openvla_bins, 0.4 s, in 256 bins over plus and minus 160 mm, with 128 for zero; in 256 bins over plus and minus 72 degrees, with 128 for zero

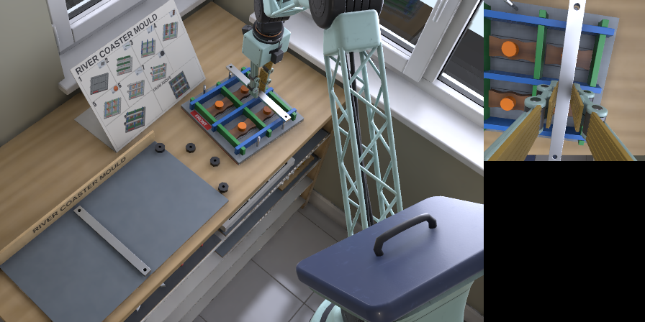R 53 -236 1844, -9 55 83, 74 -51 43, 23. Camera 2289, 9 -55 -83

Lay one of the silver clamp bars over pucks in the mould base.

128 129 131 128 128 128 1
